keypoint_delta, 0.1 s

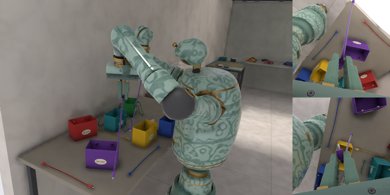R -10 255 1103, 0 99 -15, -100 0 4, 11. L -70 255 780, 1 99 16, -100 1 4, 11. Base. Camera 688, 2 31 95, 100 -6 0

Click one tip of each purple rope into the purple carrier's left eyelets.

R501500500489500501511500500 L501500500511499500490499501 B500500501
